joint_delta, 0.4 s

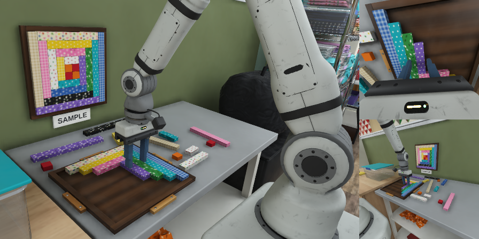R joints -14 24 126 0 31 13, 465 102 42, 0 0 -100, -3 100 0, 40. Torso joints 443. Base. Camera -43 513 434, 61 -70 -37, -72 -69 9

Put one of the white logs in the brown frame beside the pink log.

R594460522506520656500
